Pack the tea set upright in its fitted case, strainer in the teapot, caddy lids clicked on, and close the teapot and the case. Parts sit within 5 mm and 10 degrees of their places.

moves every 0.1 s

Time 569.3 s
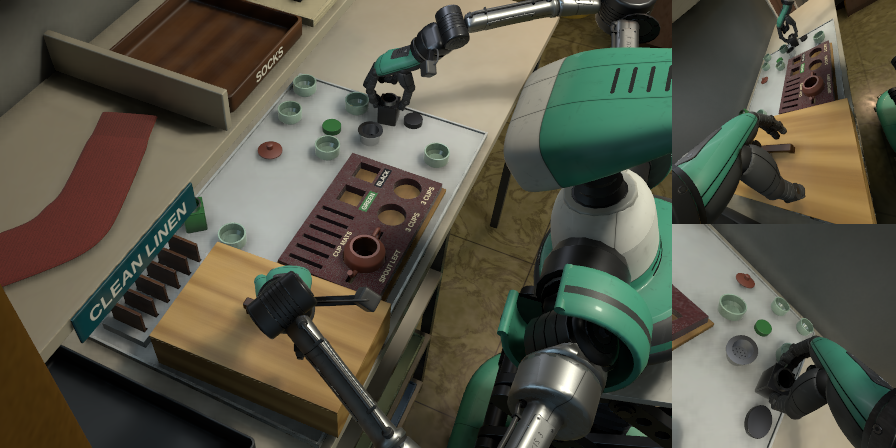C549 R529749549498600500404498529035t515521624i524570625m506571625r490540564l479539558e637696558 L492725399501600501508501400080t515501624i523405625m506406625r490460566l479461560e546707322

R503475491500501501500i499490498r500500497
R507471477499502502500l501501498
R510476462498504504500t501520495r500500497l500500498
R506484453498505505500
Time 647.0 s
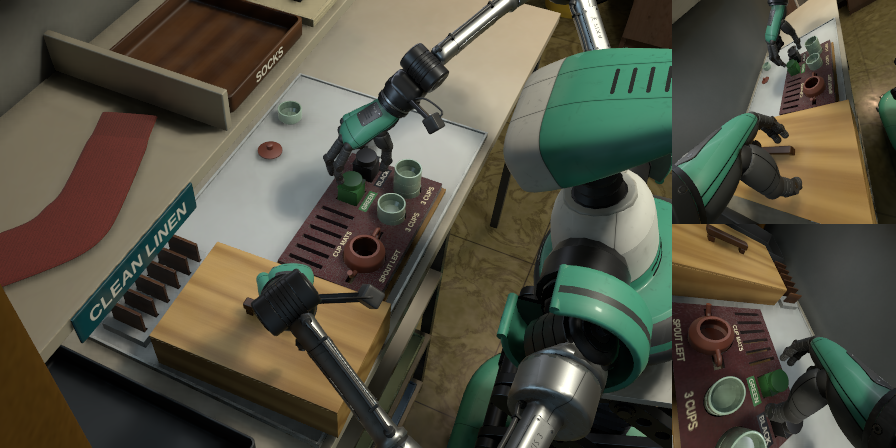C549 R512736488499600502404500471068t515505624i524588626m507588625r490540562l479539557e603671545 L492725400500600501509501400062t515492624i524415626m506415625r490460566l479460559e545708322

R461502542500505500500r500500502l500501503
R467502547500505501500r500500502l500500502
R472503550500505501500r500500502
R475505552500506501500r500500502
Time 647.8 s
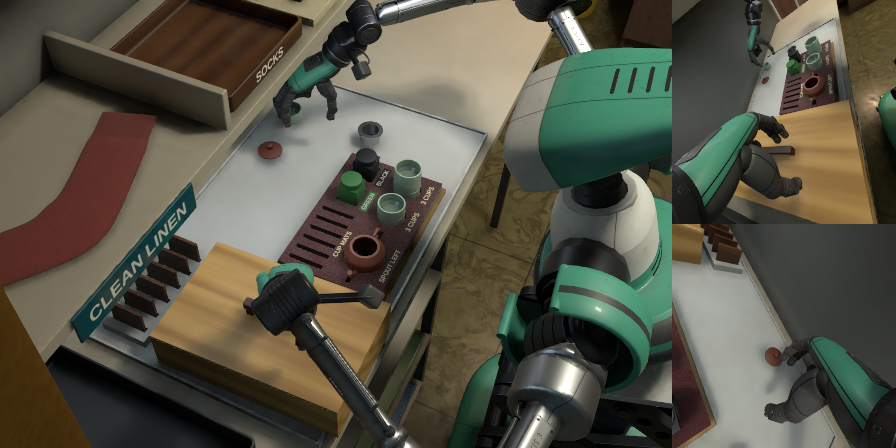C549 R488740528499600500401499486068t515505624i524588626m507588625r490540566l479539560e595682549 L492725400500600501509501400062t515492624i524415626m506415625r490460566l479460559e545708322

R478506552501506501500
R479507549501505501500
R483513539501504500500
R489517527500503500500
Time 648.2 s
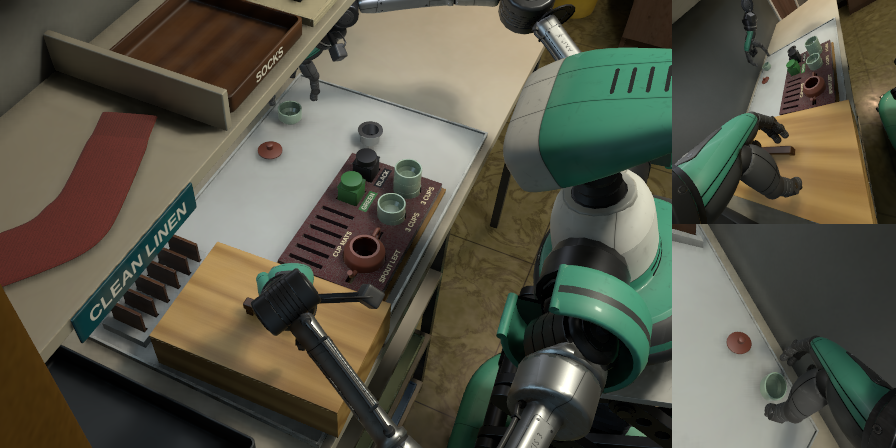C549 R479745546499600501400500492068t515505624i524588626m507588625r490540566l479539560e588688548 L492725400500600501509501400062t515492624i524415626m506415625r490460566l479460559e545708322

R494513514
hold
hold
R501499499
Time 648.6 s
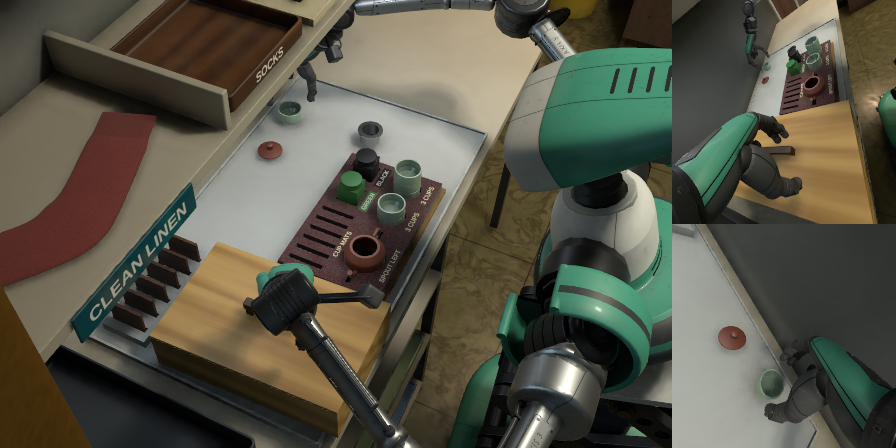C549 R478747549499600501400499493068t515505624i524588626m507588625r490540566l479539560e586691548 L492725400500600501509501400062t515492624i524415626m506415625r490460566l479460559e545708322

hold
hold
R500507501500500501500i500501500
R500513501t500505500i500498500m500498500
R500518501t500502500i500499500
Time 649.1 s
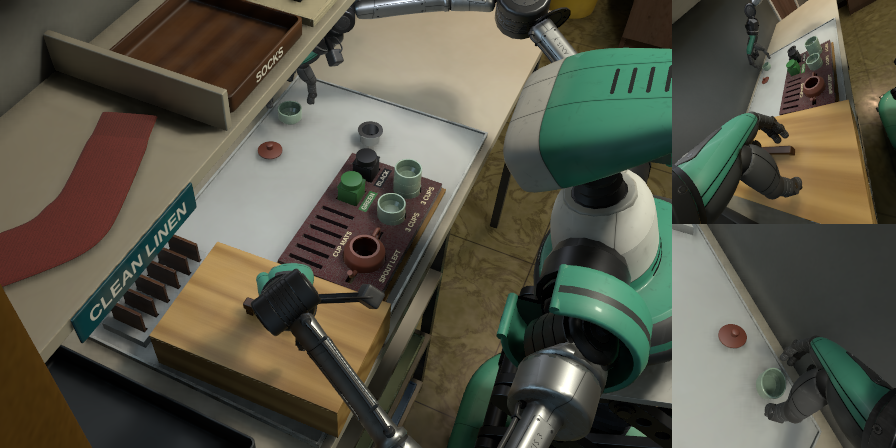C549 R478748549498600501400498493068t515505624i524588626m507588625r490540566l479539560e586692549 L492725400500600501509501400062t515492624i524415626m506415625r490460566l479460559e545708322

R500515500t500502500
R500509500t500507500i500496500m500495500r500500499l500500499
R500503500t500501500i500501500m500499500r499500500l501500500
Rt500506500i500497500m500497500r500500499l500500499
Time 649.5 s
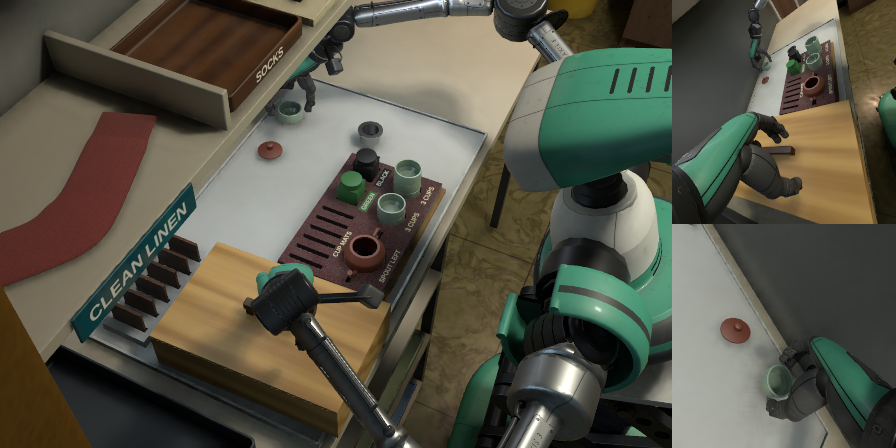C549 R478754549498600501400498493058t515511625i524585626m507584625r490540565l479539559e586693549 L492725400500600501509501400062t515492624i524415626m506415625r490460566l479460559e545708322

Rt500498500i500499500m500501500r500500501l500500501
Rt500501500m500497500
Rt500504500i500496500m500495500
Rt500504500
Rt500504500i500495500m500495500
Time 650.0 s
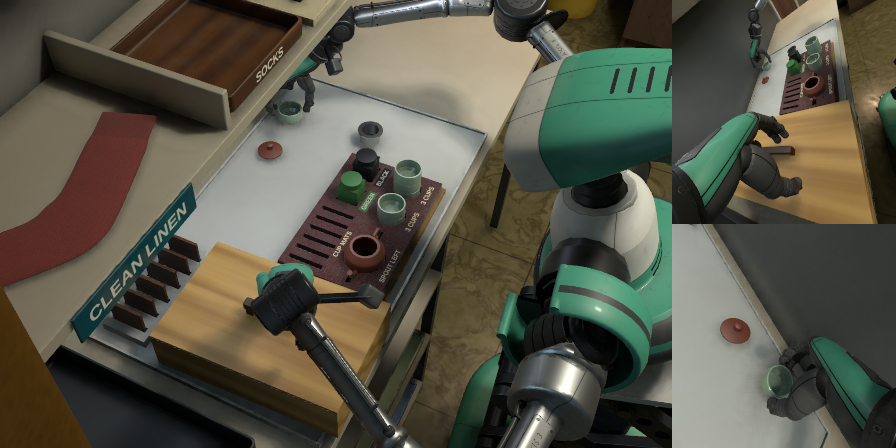C549 R478754549498600501400498493051t515514625i524582626m507579625r490540566l479539560e586693549 L492725400500600501509501400062t515492624i524415626m506415625r490460566l479460559e545708322

Rt500504500i500495500m500495500
Ri500495500m500495500
Rt500499500i500494500m499500500
Ri500494500m500501500
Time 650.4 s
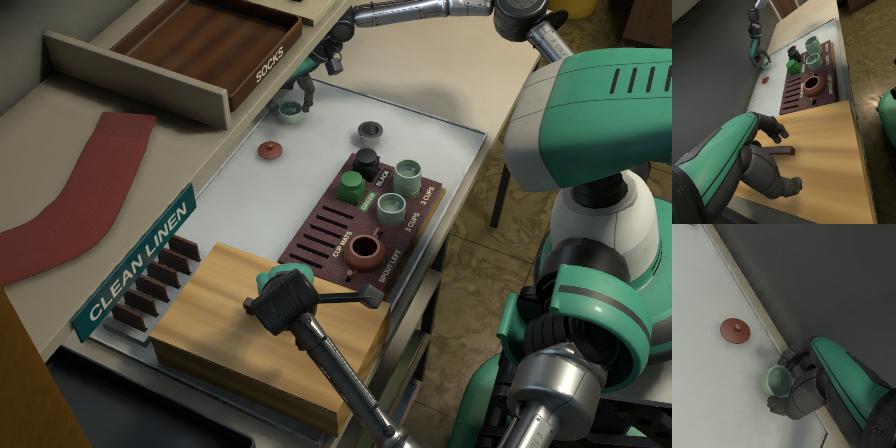C549 R478754549498600501400498493046t515515625i524576626m506576626r490540566l479539560e586693549 L492725400500600501509501400062t515492624i524415626m506415625r490460566l479460559e545708322

Rt500505499i500499499m500497499r500500499l500500499
Rt500513498i499498499m500494498r500500497l500500498
Rt501518497i499495499m500492498l501500497
Ri499493499r500500497
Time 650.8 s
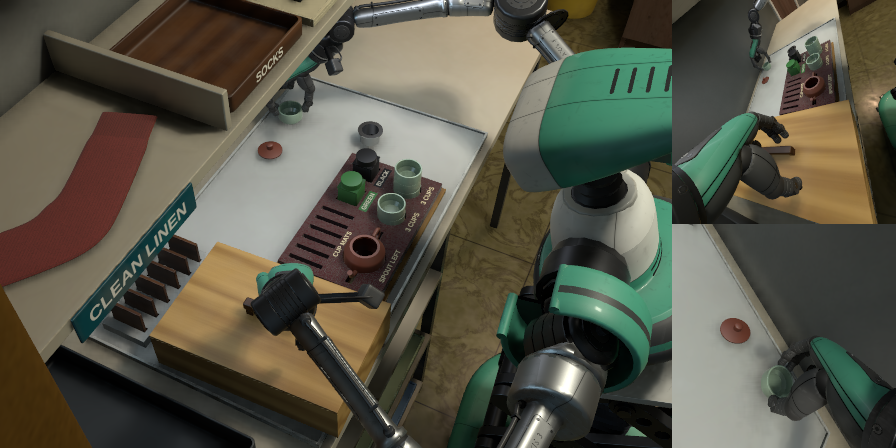C549 R478754549498600501400498493044t515517624i524576625m506576625r490540564l479539558e586693549 L492725400500600501509501400062t515492624i524415626m506415625r490460566l479460559e545708322

R501497499t501515498i499492499m500492498r500500497l501501497
R503487496500499500500r500500497
R507476489500498500500r500500497l501500498
R516473475499495500500r500500497l500500498
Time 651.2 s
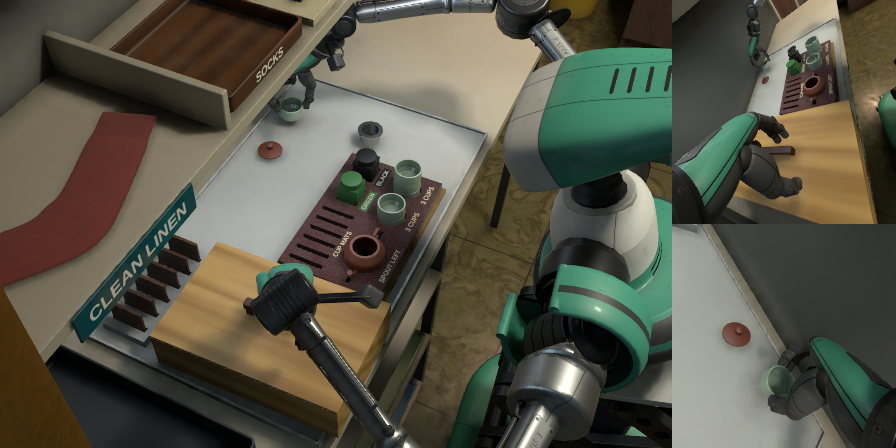C549 R479749547498600501400498492044t515517624i524576625m506575625r490540560l479540555e588691549 L492725400500600501509501400062t515492624i524415626m506415625r490460566l479460559e545708322

R524477463499492500500
R529481456500491499500r500501498l500500498
R530482454500490499500
R530483453499490499500r500501498l500501498
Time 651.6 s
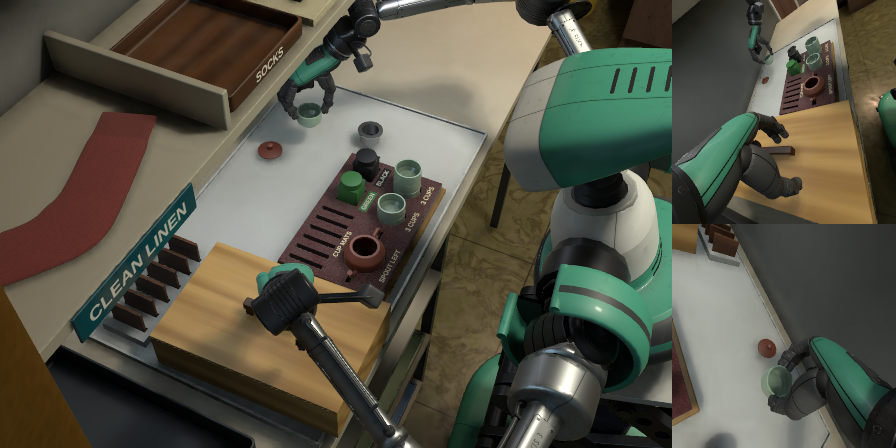C549 R490741531498600501402498480044t515517624i524576625m506575625r491541558l479540553e597685551 L492725400500600501509501400062t515492624i524415626m506415625r490460566l479460559e545708322

R530483453499490499500
R531483453500490499500
R531483453500490499500r499501499l500501499
R531487452499490499500
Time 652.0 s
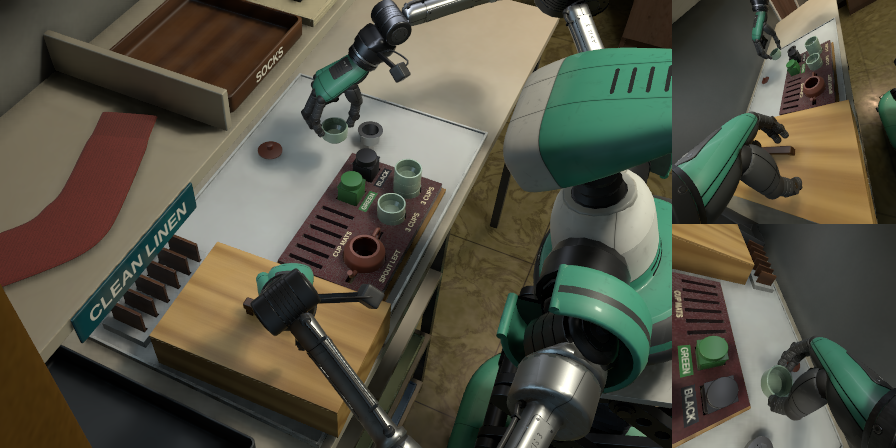C549 R503734512498600501406499467044t515517624i524576625m506575625r490541556l478541551e605682552 L492725400500600501509501400062t515492624i524415626m506415625r490460566l479460559e545708322

R531491451499490499500e509497500
R531496452500490499500
R531498452500490499500
R531500452500490499500
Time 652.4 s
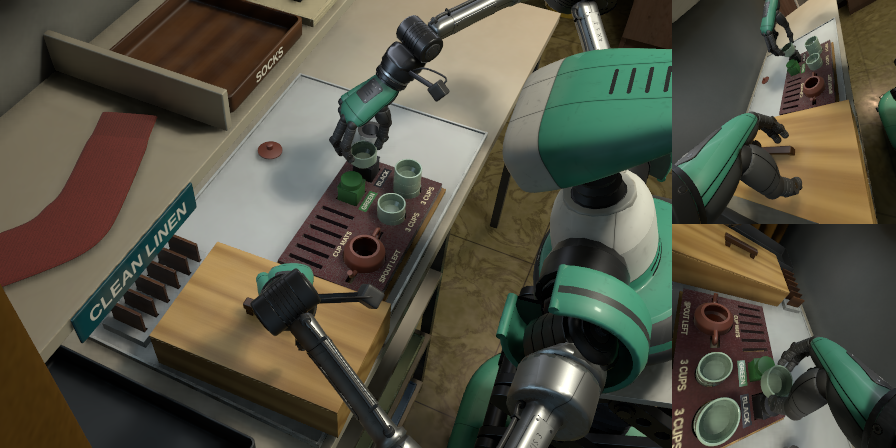C549 R517732493499600501411500454044t515517624i524576625m506575625r490542556l478541551e608679552 L492725400500600501509501400062t515492624i524415626m506415625r490460566l479460559e545708322

R530502454499491499500
R525508462499492500500
R518513473499494500500
R510510486
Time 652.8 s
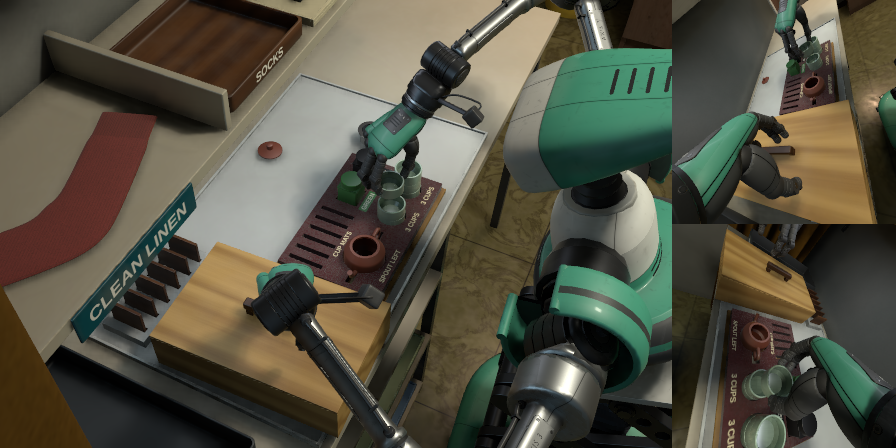C549 R528735478499600501417500444044t515517624i524576625m506575625r490542556l478541551e608677550 L492725400500600501509501400062t515492624i524415626m506415625r490460566l479460559e545708322

hold
hold
R500500500
hold
R499503500500499501500
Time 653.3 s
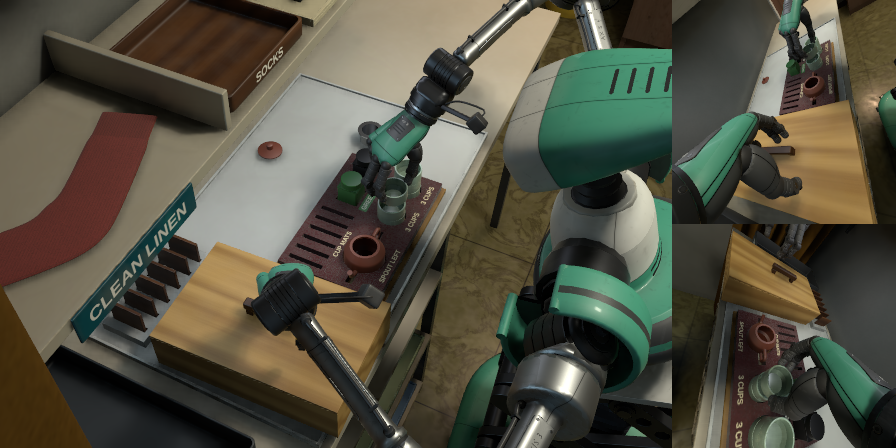C549 R529736476500600500417500444044t515517624i524576625m506575625r490542556l478541551e608677550 L492725400500600501509501400062t515492624i524415626m506415625r490460566l479460559e545708322

R499506500
R499508500
R500508500501500501500
R500507500
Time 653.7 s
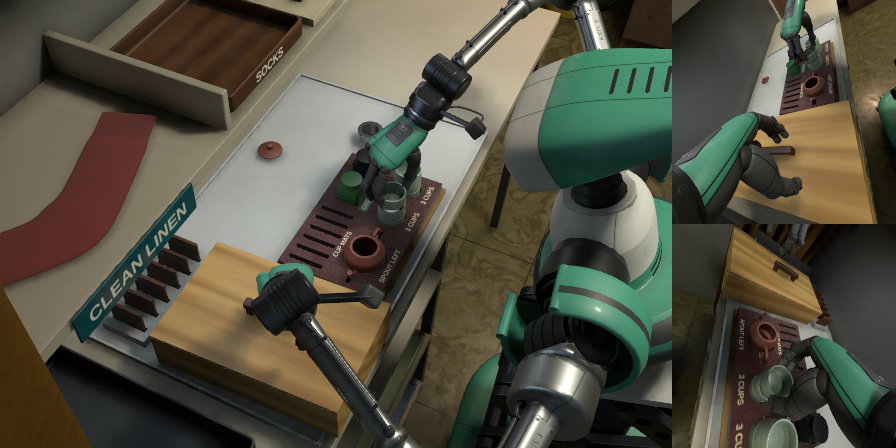C549 R528739476499600500418499443044t515517624i524576625m506575625r490542556l478541551e607677550 L492725400500600501509501400062t515492624i524415626m506415625r490460566l479460559e545708322

R500505500
R500503500
hold
hold
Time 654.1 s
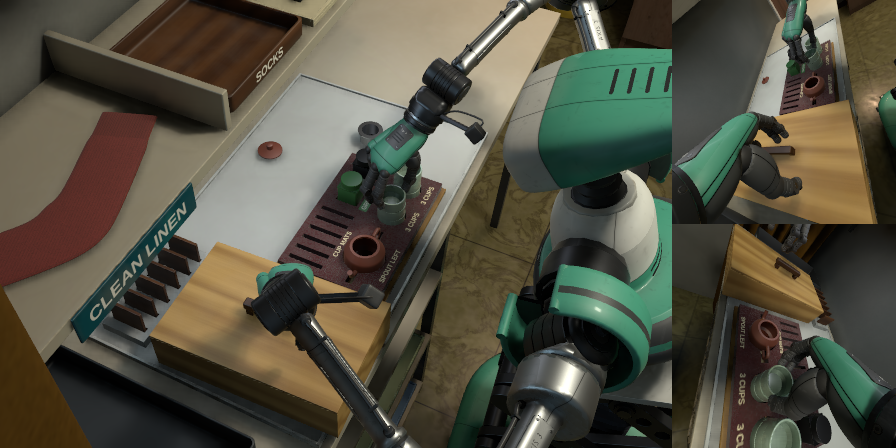C549 R528741476498600501418499443044t515517624i524576625m506575625r490542556l478541551e607677550 L492725400500600501509501400062t515492624i524415626m506415625r490460566l479460559e545708322

hold
Rt500507499i500497499m500496499r500501500 L504500514t500503500i500497500m500496500
Rt500499500i500499500m500499500r500500499 L507501529e490490509
Ri500501500m500501500r500499500e500503502 L510502543t500503500i500497500e484485513
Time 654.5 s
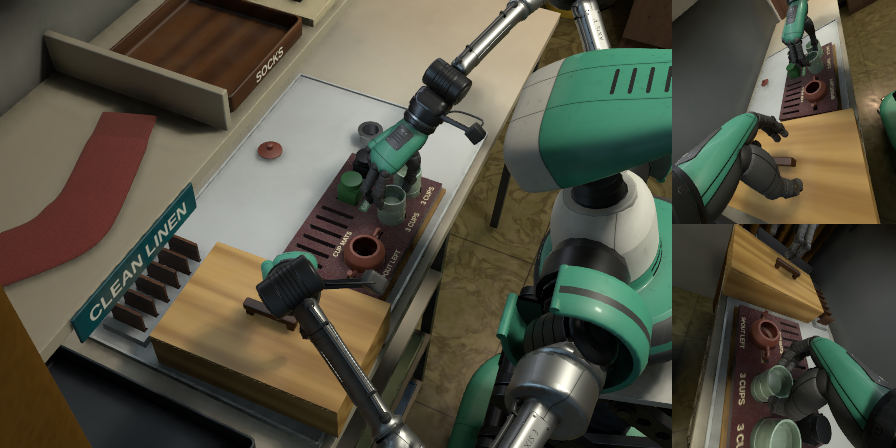C549 R528741476498600501418499443046t515515624i524576625m506576625r490542556l478541551e607677550 L494725408500600501509501400067t515494624i524412626m506412625r490460566l479460559e543707324

Rt500499500i500502500m500502500r500499500 L512502550500500500500e481483517
Rt500499500i500503500m500503500 L514504553e478484521
R501497501t500498500i500503500m500503500r500501500 L513504554e478482524
R503487505t500493500i500507500m500507500r500500503l501498502 L514505554
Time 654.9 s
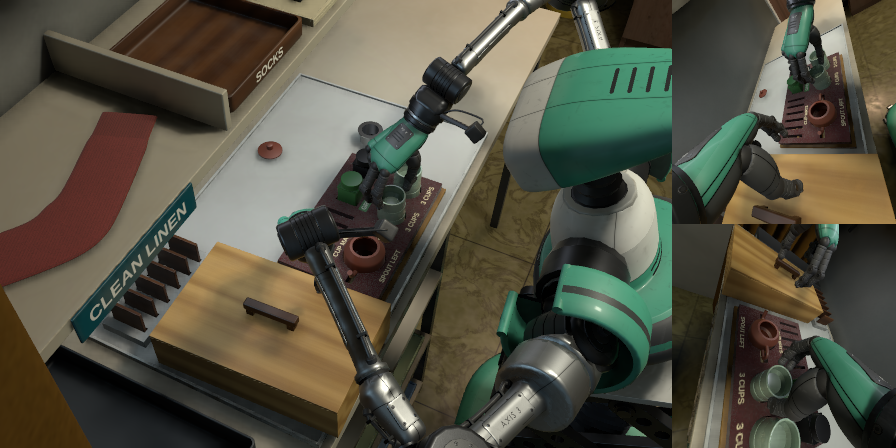C549 R528740477498600501418499443051t515513624i524579625m506579625r490542556l478541551e607677550 L498727430501600500508500400069t515495624i524411626m506411625r490460566l479460559e534699332

R507477512t500494500r500499503l501498505 L514505554
R514476527m500505500r500499507l500499504 L514505555
R522483541499500499500t500499500l500500506 L513505555e479483538
R526488549r500500503l500500504 L513505556e481482542
